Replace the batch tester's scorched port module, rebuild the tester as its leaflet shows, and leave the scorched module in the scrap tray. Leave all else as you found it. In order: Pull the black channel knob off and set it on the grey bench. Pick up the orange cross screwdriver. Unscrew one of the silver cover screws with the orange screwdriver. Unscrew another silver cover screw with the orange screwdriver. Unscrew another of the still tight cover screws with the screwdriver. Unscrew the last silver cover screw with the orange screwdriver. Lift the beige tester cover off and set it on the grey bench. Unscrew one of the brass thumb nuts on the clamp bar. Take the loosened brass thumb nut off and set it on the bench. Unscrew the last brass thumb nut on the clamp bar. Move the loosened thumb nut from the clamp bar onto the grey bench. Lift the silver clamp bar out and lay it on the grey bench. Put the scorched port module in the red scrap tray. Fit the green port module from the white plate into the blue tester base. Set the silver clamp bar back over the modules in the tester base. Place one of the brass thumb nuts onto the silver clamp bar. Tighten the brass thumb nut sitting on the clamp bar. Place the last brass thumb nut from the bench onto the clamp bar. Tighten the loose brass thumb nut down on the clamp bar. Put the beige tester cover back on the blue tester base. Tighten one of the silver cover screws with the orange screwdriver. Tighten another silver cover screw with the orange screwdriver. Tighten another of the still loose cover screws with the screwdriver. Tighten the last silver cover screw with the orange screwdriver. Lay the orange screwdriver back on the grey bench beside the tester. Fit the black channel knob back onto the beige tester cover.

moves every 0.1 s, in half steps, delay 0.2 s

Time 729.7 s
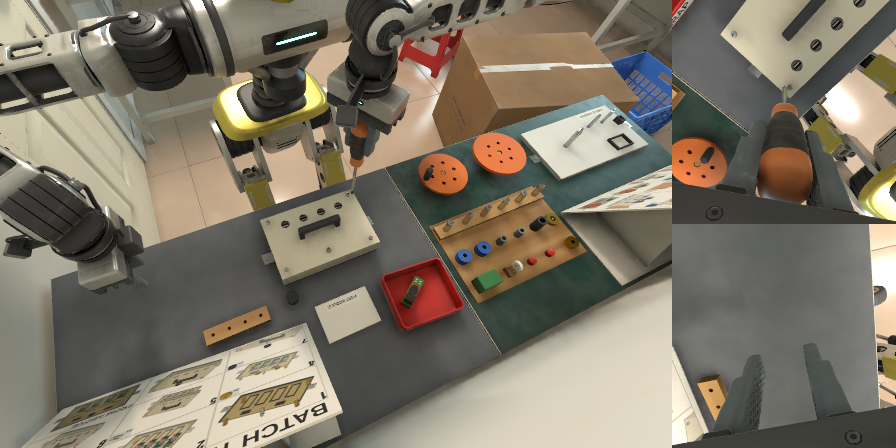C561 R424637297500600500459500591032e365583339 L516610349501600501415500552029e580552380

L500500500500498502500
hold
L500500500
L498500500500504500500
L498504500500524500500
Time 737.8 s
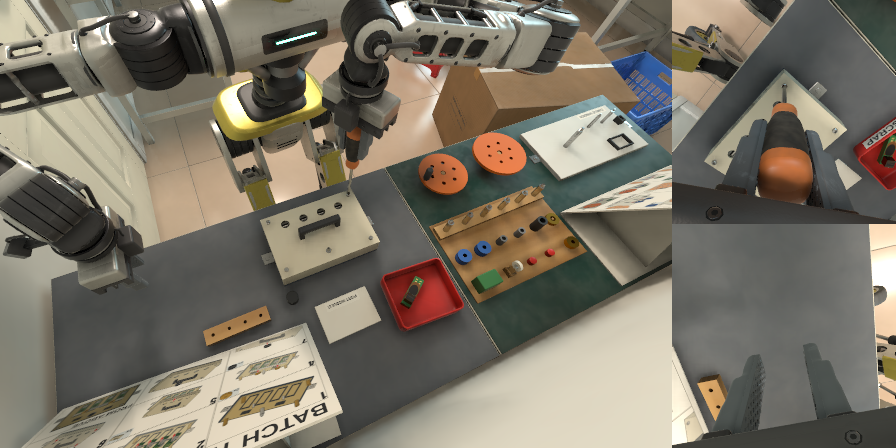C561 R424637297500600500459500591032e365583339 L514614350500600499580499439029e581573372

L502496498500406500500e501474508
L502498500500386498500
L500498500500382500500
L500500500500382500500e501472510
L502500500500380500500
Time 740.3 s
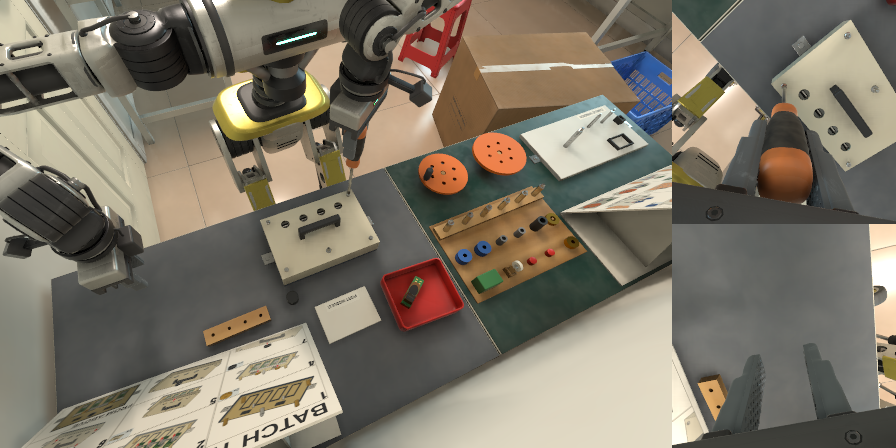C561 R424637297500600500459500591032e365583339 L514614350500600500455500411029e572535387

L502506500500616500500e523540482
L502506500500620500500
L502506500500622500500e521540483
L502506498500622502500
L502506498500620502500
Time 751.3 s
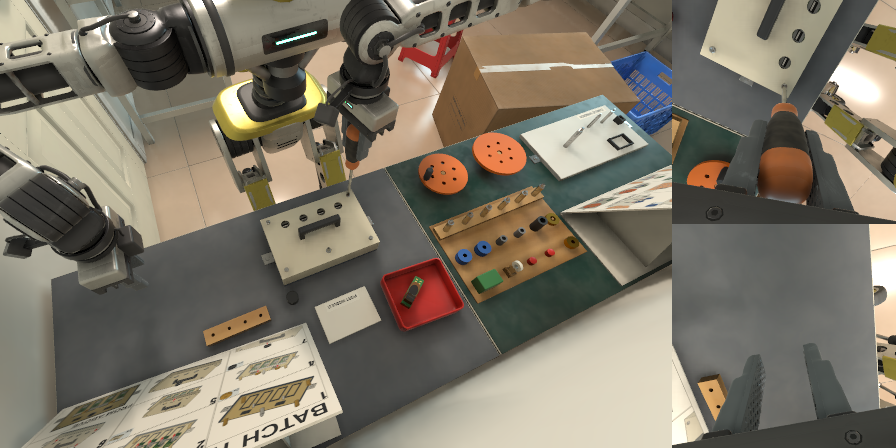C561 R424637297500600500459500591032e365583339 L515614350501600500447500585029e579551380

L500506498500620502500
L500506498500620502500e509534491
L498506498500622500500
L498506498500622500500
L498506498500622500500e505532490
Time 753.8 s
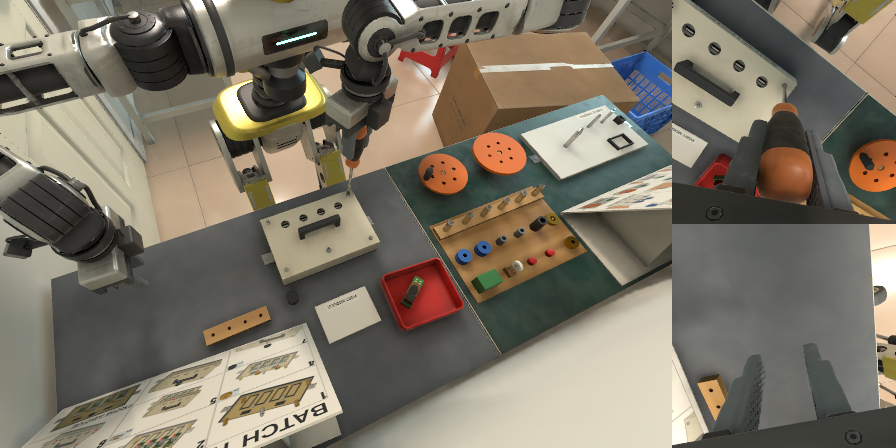C561 R424637297500600500459500591032e365583339 L515613350500600499559500580029e581560377

L500500502500382500500
L500498502500382500500e491466513
L500500502500382500500
L498500502500380500500e487464515
L498500502500380500500
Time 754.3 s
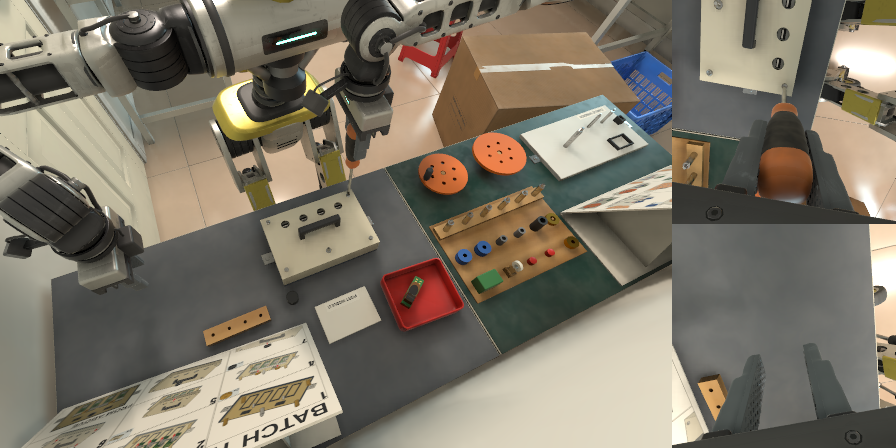C561 R424637297500600500459500591032e365583339 L515613350501600500454500589029e580551380

L498498500500382500500e485462517
L500498500500382500500
L500498500500380500500
L498500500500380500500e477462518
L498500500500382500500
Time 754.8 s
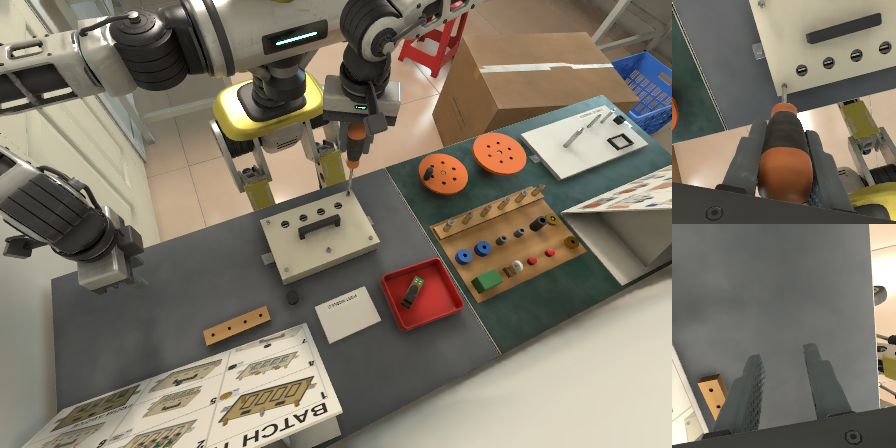C561 R424637297500600500459500591032e365583339 L514613350500600501400500497029e576542384

L498498500498382500500e471458520
L500500498498390500500
L500508500500432500500
L500512500500484500500
L500508500500542500500e509514491
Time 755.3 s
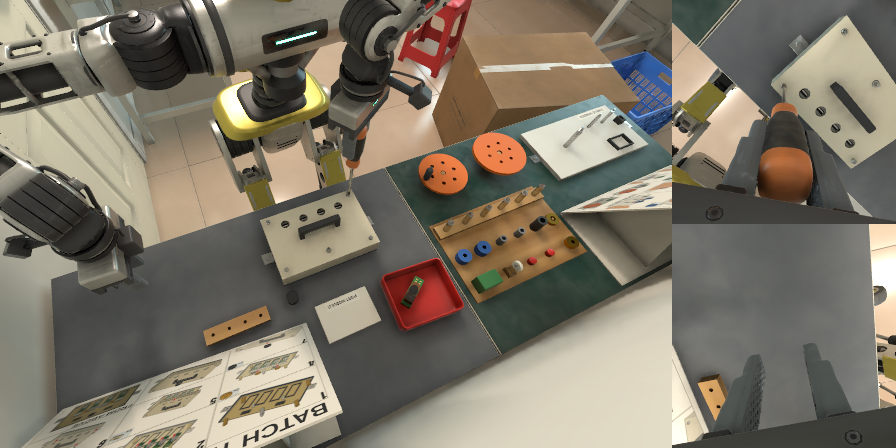C561 R424637297500600500459500591032e365583339 L514614350500600500453500412029e569531389

L502506500500590500500e521528485
L502506500500612500500
L502506500500616500500
L502506500500616500500e525540482
L502506500500616500500
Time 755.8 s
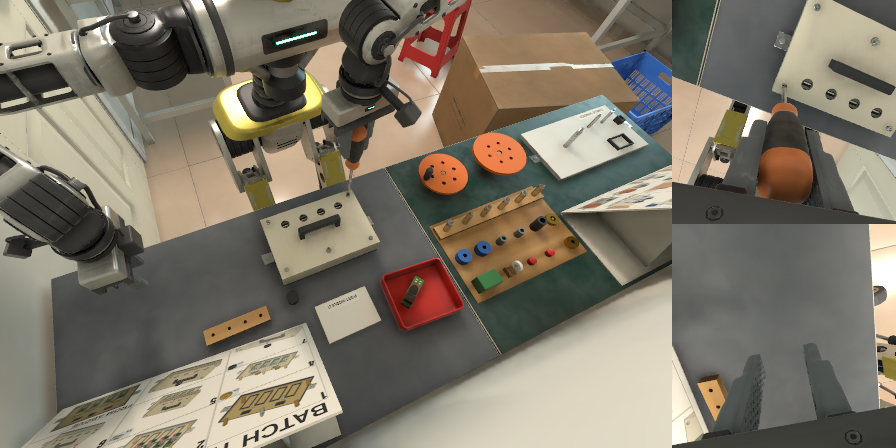C561 R424637297500600500459500591032e365583339 L514615350500600501411500455029e572536386

L502506498500616500500e519536485
L502506498500616502500
L502506498500616502500
L502506498500616500500e515534487
L502506498500614500500
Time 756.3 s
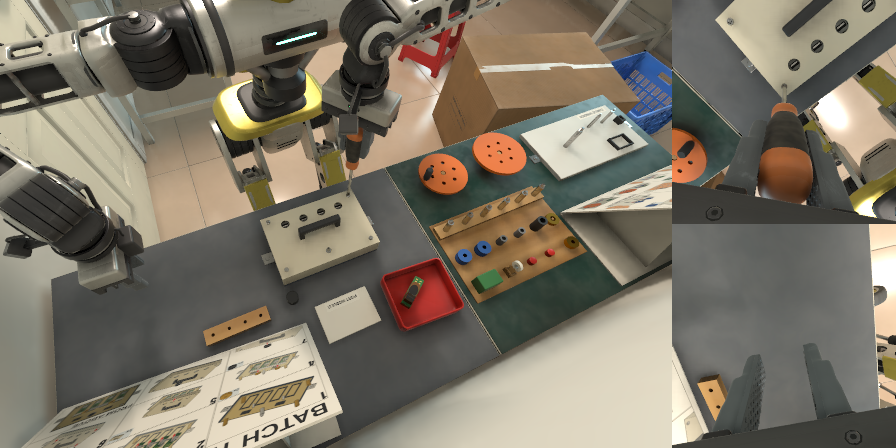C561 R424637297500600500459500591032e365583339 L515615350501600501418500557029e577546382

L500506498500614502500
L500506498500616502500e511532489
L500506498500616502500
L500506498500616500500
L500506498500616500500e507532490
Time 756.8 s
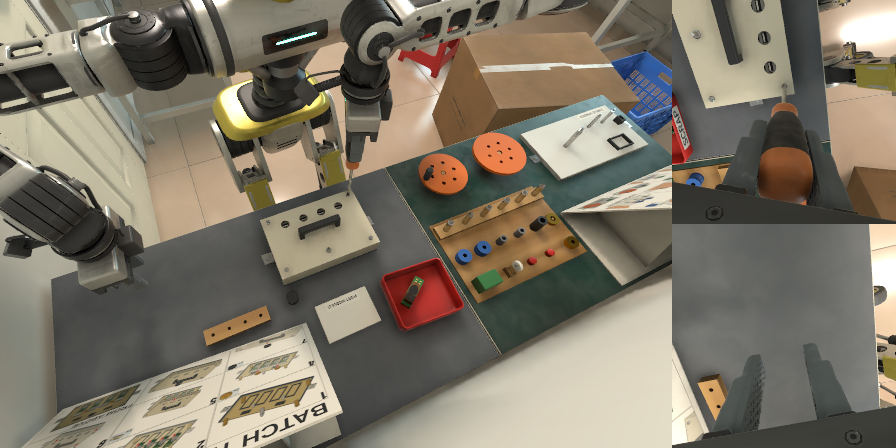C561 R424637297500600500459500591032e365583339 L515615350501600500509500600029e580554378

L500506498500616502500
L498506498500616502500
L498506498500616500500e503526490
L498506500500616500500
L498506500500616502500
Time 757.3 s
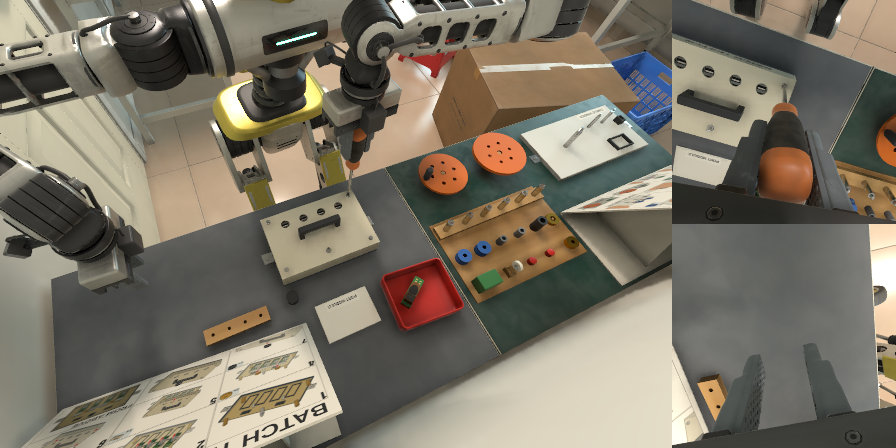C561 R424637297500600500459500591032e365584339 L515615350501600499592500540029e582562376

L498506500500618502500
L498506500500618500500e501526492
L498506500500610500500
L500506500500570500500
L500506500500530502500
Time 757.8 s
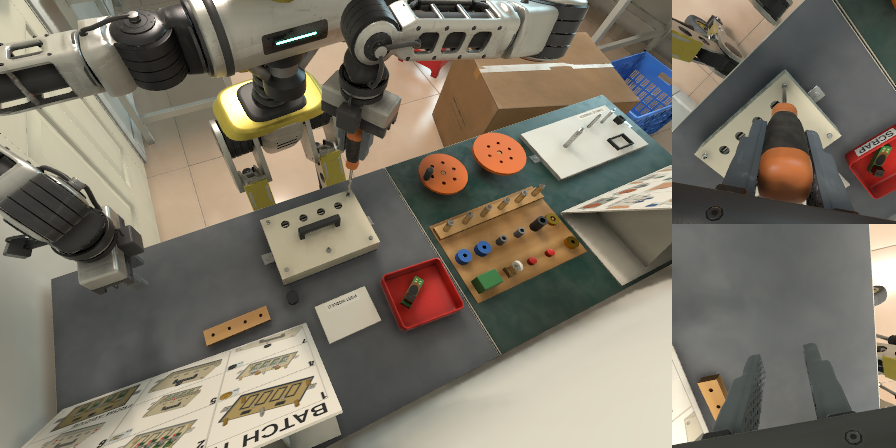C561 R424637297500600500459500591032e365583339 L514615350500600499580499440029e582569373

hold
L500506500500506500500
L500504500
L500494500
L498484500500500500500
L486480493500470500500
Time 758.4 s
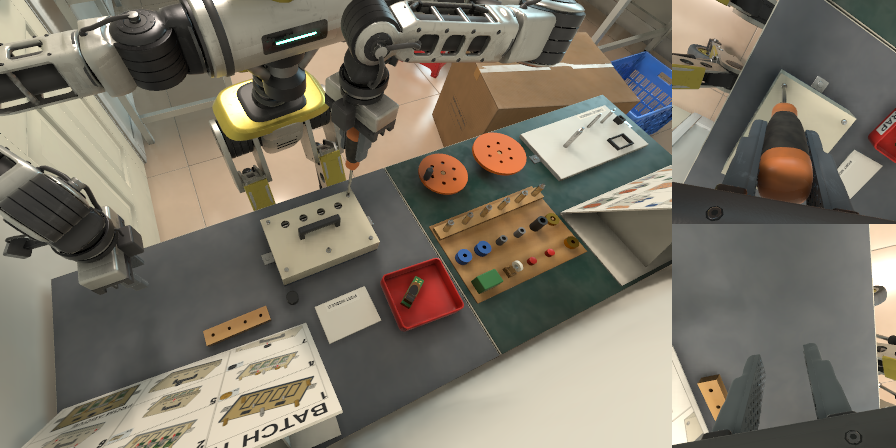C561 R424637297500600500459500591032e365583339 L514615350500600499567500426029e582571373

L471480488500432500500e473466484
L461496483500406500500e467464482
L459498481500396500500e463466480
L457496481500392500500e461464481
L457496481498390500500
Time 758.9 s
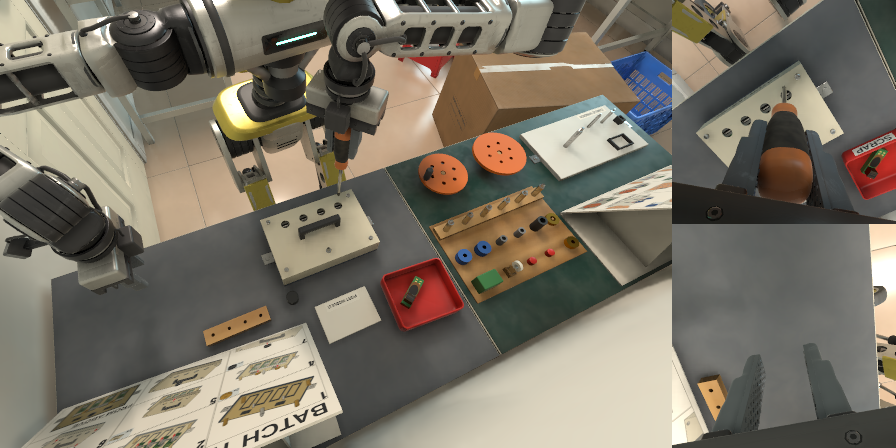C561 R424637297500600500459500591032e365583339 L508612347500600500595500470029e577565370

L457498481498390500500
L457496481500390502500e455468487
L457496481500390502500e453464489
L457496481500390500500e451464491
L457496483500390500500e448468493
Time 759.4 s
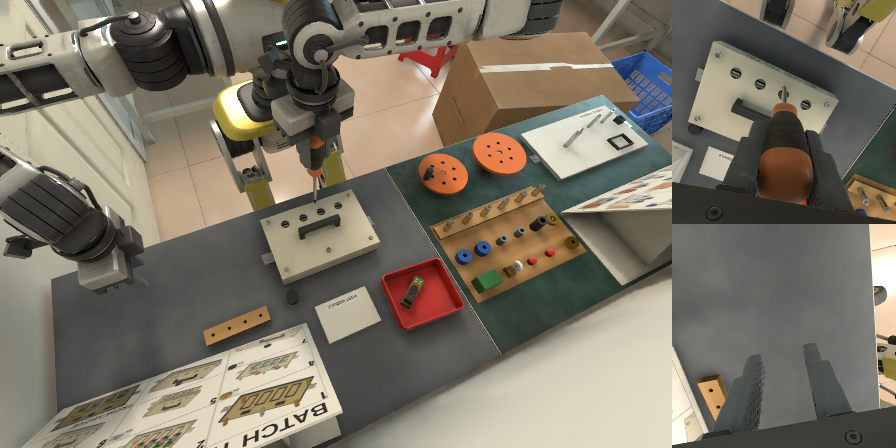C561 R424637297500600500459500591032e365583339 L496611342500600500574500567029e565556365

L457498481500390500500e448470495
L457496481498390500500e448468497
L457496481498390500500e446470498
L457496481500392500500e446472502
L457496481500392502500e444474504
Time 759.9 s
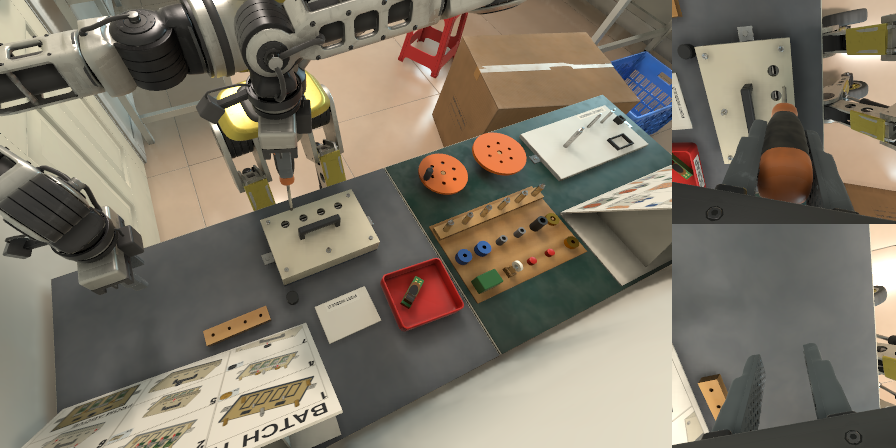C561 R424637297500600500459500591032e365583339 L484610336501600500480500598029e551547363

L459496483500400502500e450478505
L467498486500416500500e456482505
L480498493498450500500
L494500498498482500500
hold
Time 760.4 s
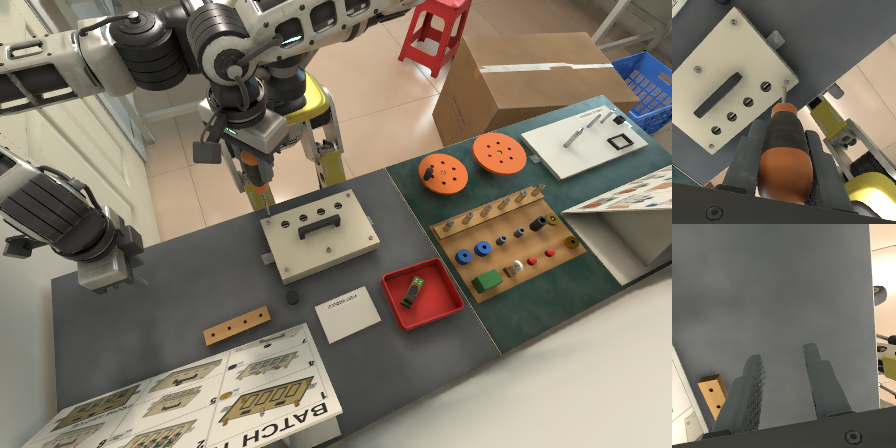C561 R424637297500600500459500591032e365583339 L474610332501600501412500547029e537540364

hold
L496502500500470500500
L494506502500440500500
L496508502500428500500e483482513
L500508500500432500500e489488507
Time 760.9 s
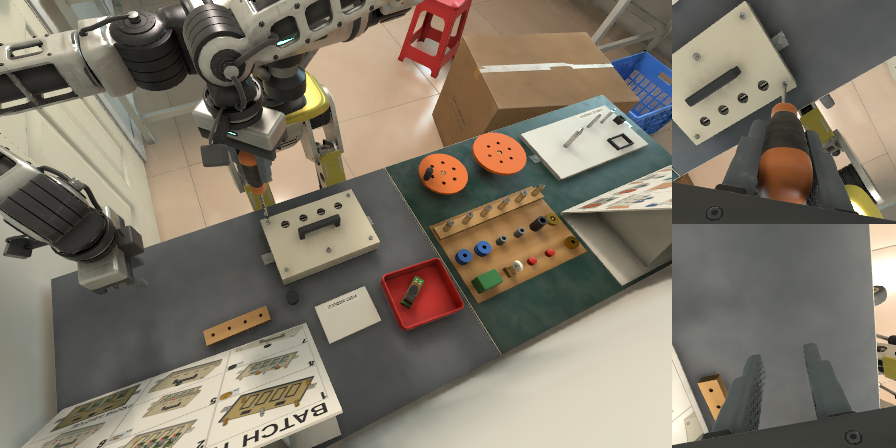C561 R424637297500600500459500591032e365583339 L473610332500600500404500529029e535539365

L500512500500458500500e500504496
L500516500e505514490
L500514500
L500510500500508500500
L500508500500546500500
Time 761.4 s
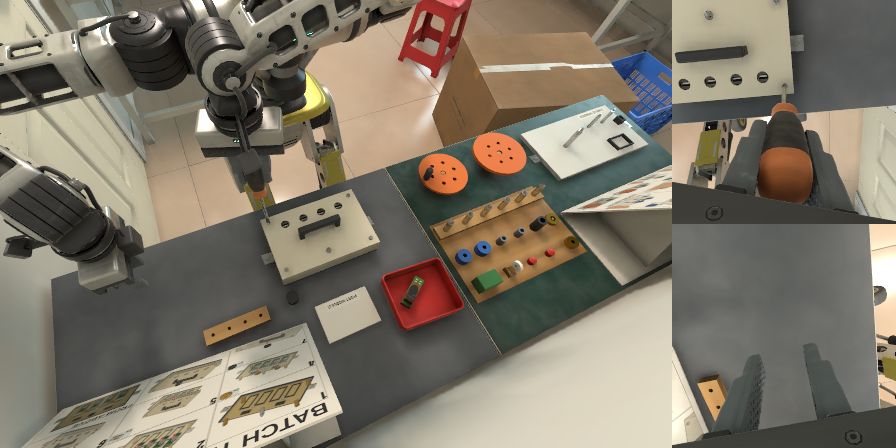C561 R424637297500600500459500591032e365583339 L473613332500600501400500491029e533539365

L502506498500590500500
L502506498500612500500e519534479
L502506498500616502500
L502506498500616500500e515532483
L502506498500616500500
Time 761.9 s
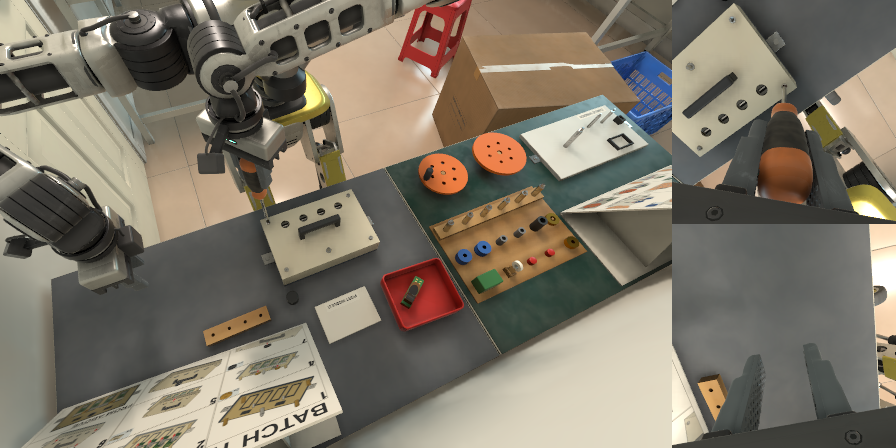C561 R424637297500600500459500591032e365583339 L473614332501600500416500554029e536544362

L500506498500616500500e511530485
L500506498500616500500
L500506498502616500500e509532487
L500506496502614500500
L500506498500614500500e507528490
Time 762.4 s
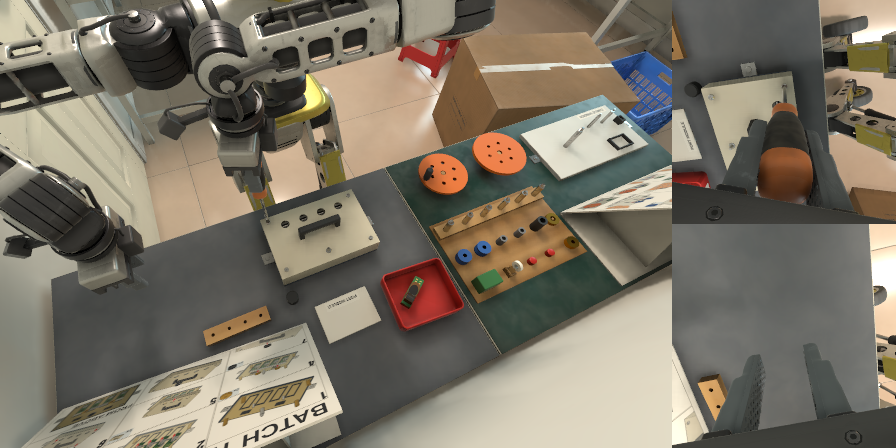C561 R424637297500600500459500591032e365583339 L473614332501600500507500600029e540552357

L500506498500616502500
L500506498500616500500e504516494
L498506498500616500500e502510496
L498506500500616500500
L498506500500616500500e503524492
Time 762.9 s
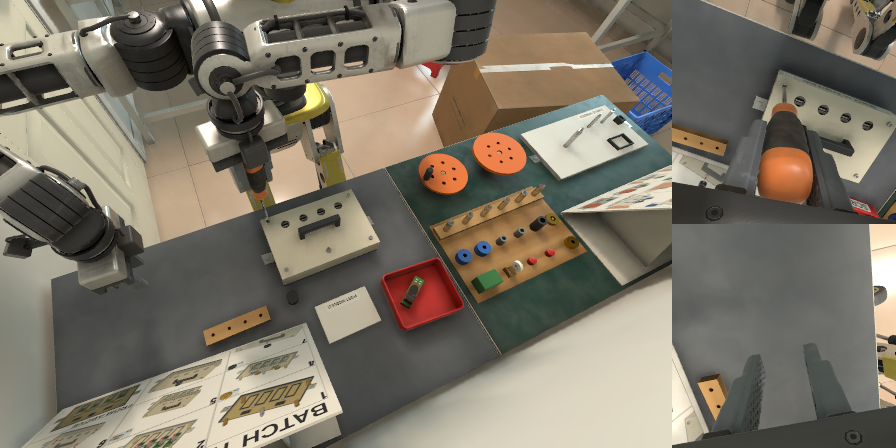C561 R424637297500600500459500591032e365583339 L473614331500600499591500542029e541559355

L498506500500616500500
L498504500500608500500
L500498500500568500500e500508498
L500492500502518500500
L502492500500456500500
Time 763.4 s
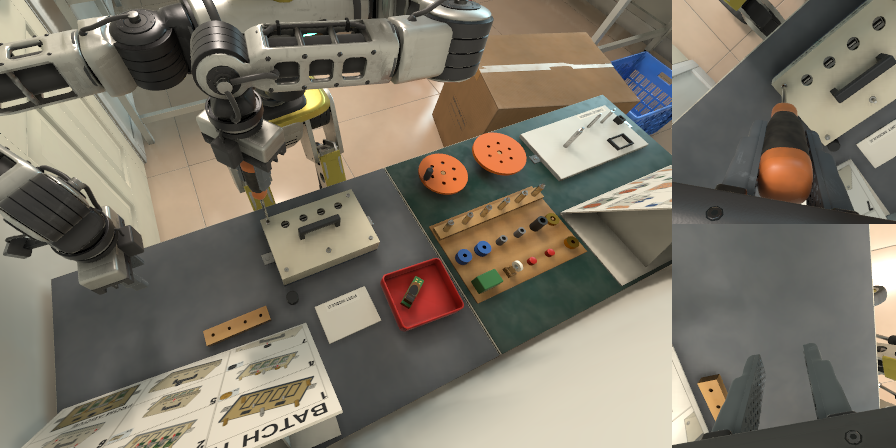C561 R424637297500600500459500591032e365583339 L472614331500600499584500446029e541564353

L502496500500408500500e500480506
L502498500500386500500
L502498500500382500500
L502500500500382500500e497474508
L502500500500382500500
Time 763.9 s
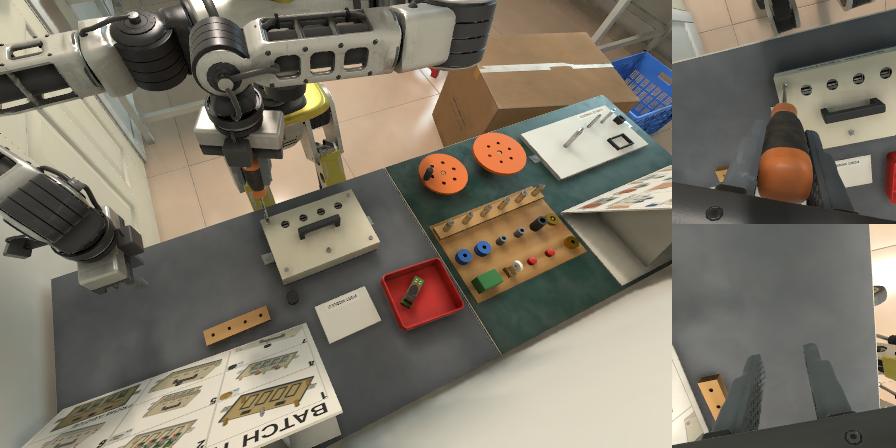C561 R424637297500600500459500591032e365583339 L473613331500600499600500507029e541560354

L502500502500380500500
L500500502500380500500
L500498502500382500500
L500500502500382500500e491474511
L500500502500380500500
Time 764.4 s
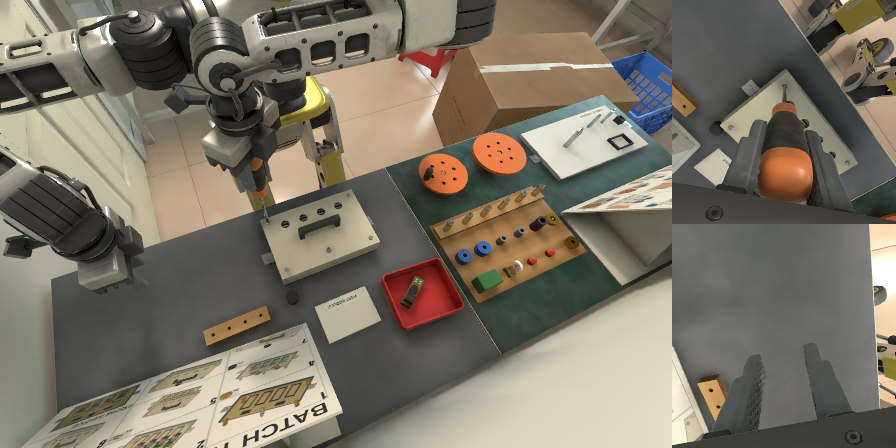C561 R424637297500600500459500591032e365583339 L473613331500600500537500593029e541555356

L498500502500380500500e489470515
L498498500500382500500
L498498500500382500500e487468517
L500500502500382500500
L500500502500382500500e483466521
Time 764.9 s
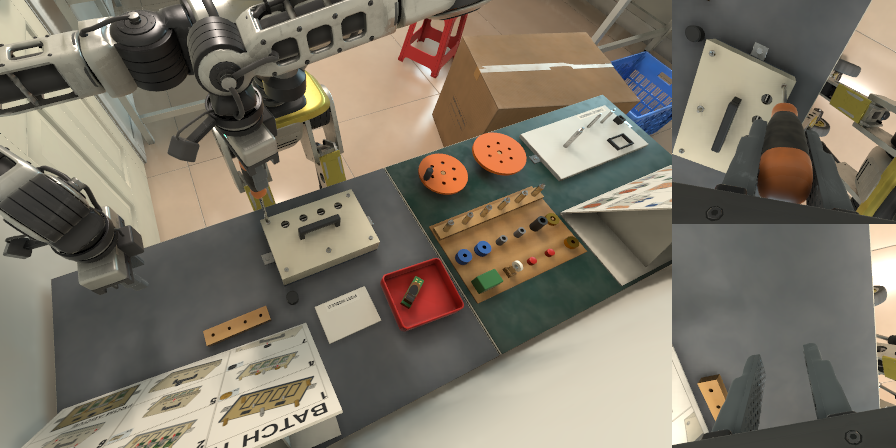C561 R424637297500600500459500591032e365584339 L473613332500600500433500574029e538547360

L498500500500382500500
L498498498500380500500e476466522
L498498498500380500500e483476517
L498500500500382500500e491488509
L500500500500382500500e498496504
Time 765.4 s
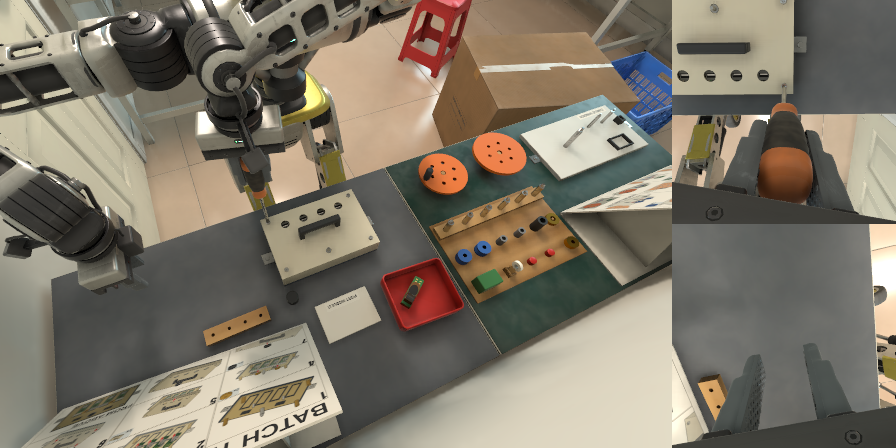C561 R424637297500600500459500591032e365583339 L473613332500600501404500471029e533538366

L500500498498390500500e502500498
L500506498498430500500
L500512500500484500500
L500510502500546500500
L500508500500594500500
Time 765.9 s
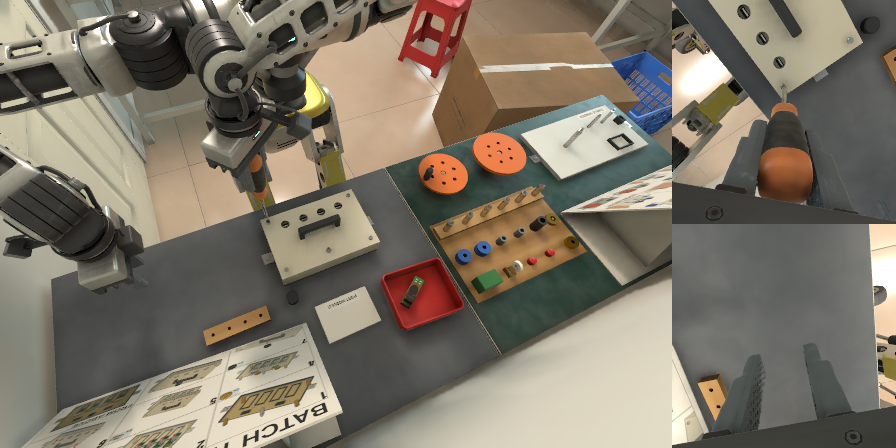C561 R424637297500600500459500591032e365583339 L472614332499600500459500409029e532537366

L502506500500616500500e522536477
L502506500500620500500
L502506500500620500500e517534481
L502506498500620500500
L502506498500622500500e515534483
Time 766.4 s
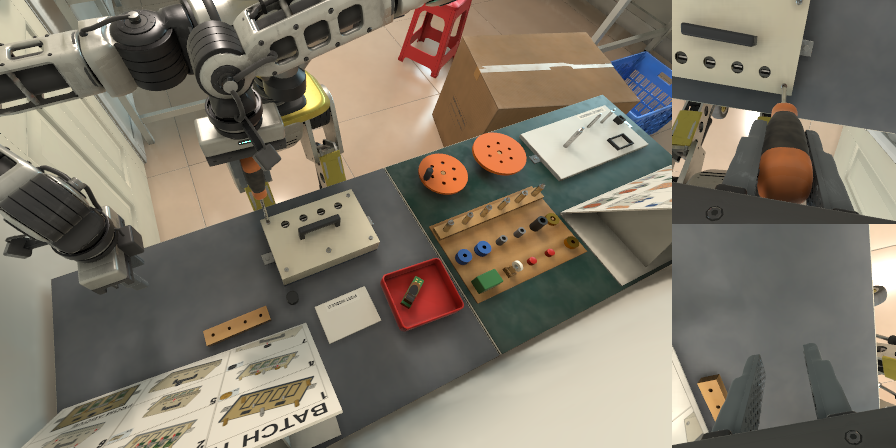C561 R424637298500600500459500591032e365583339 L472614332500600500403500476029e536544362

L502506498500622500500
L502506498500620502500e513532485
L502506498500620502500
L500506498500622500500
L500506498500622500500e505526490
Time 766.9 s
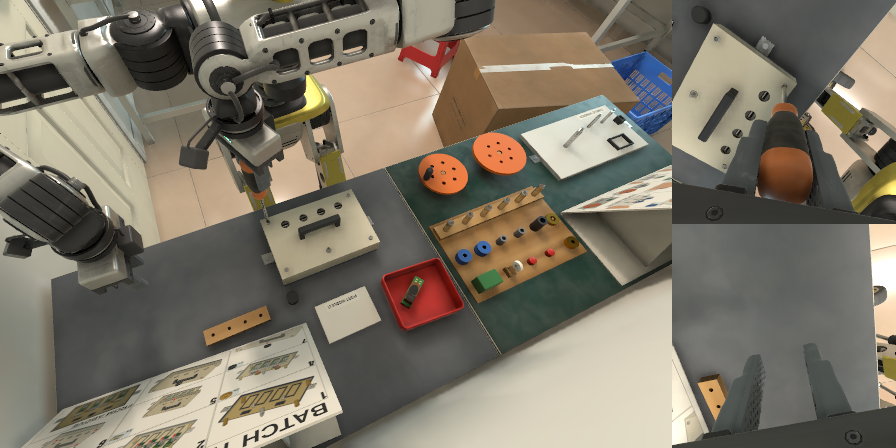C561 R424637297500600500459500591032e365583339 L473614332501600501435500576029e540552357

L500506498500622500500
L500506498500620502500e504516494
L500506498500620500500
L498506498500622500500e504520494
L498506498500622500500
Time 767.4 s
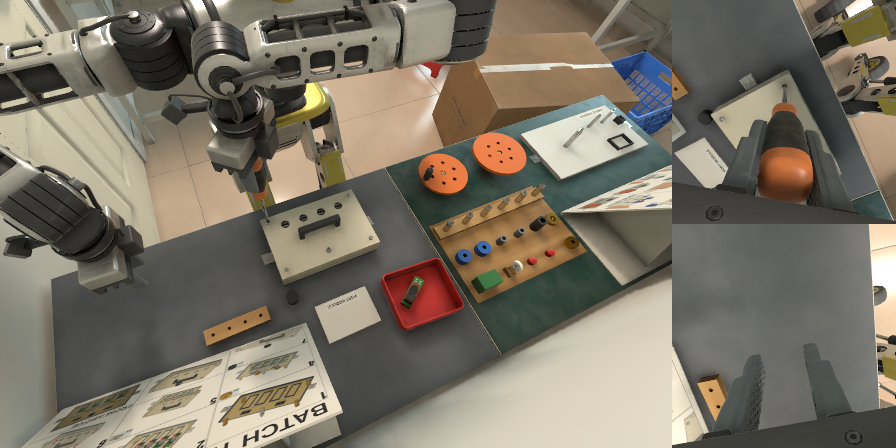C561 R424637297500600500459500591032e365583339 L473614331501600500541500591029e541559355

L498506498502620500500
L498506498500620500500e502522494
L498506500500622502500
L498506500500622500500
L498506500500614500500e500516496
